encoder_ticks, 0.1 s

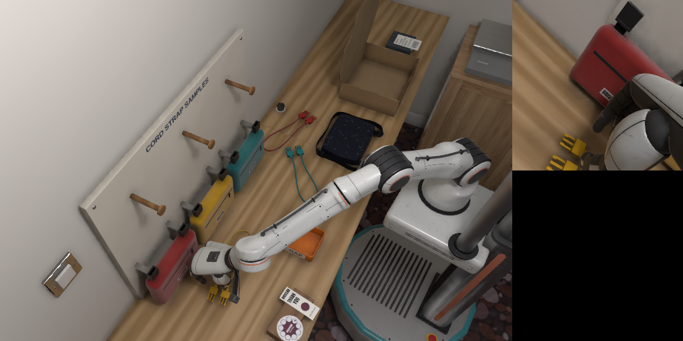R joints -60 58 57 -51 50 55, 531 675 57, 0 -1 -100, 96 28 0, 21, tips 21 37 177, 22 96 178, 9 62 106, -14 57 94, -30 56 85. Torso joints 541. Camera 114 1022 1368, 34 -48 -81, -82 -57 0
1360,2712,2702,1464,2613,2670,21,21,37,177,22,96,178,9,62,106,-14,57,94,-30,56,85,541

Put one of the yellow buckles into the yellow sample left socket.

1358,2745,2666,1460,2620,2673,20,21,37,177,21,96,178,9,62,106,-14,57,94,-30,56,85,541
